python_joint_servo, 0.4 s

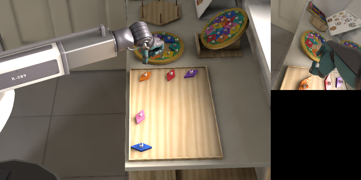R joints -34 91 149 29 -66 -54, 576 465 39, 0 1 -100, 15 99 1, 8, tips 18 29 104, 18 66 105, 6 36 87, -8 32 78, -18 32 70. Torso joints 511. Camera 874 -870 1154, -19 70 -68, 97 22 -4
arm.servo_j([-0.590, 1.582, 0.149, 0.511, -1.153, -0.934])
arm.gripper.move(0.008)
arm.move_thumb(0.018, 0.029, 0.104)
arm.move_index(0.018, 0.066, 0.105)
arm.move_middle(0.006, 0.036, 0.087)
arm.move_ring(-0.008, 0.032, 0.078)
arm.move_little(-0.018, 0.032, 0.070)
torso.move(0.511)

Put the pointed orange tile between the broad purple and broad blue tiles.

arm.servo_j([-0.519, 1.567, 0.097, 0.444, -1.069, -0.792])
arm.move_middle(0.006, 0.035, 0.086)
arm.move_ring(-0.008, 0.031, 0.077)
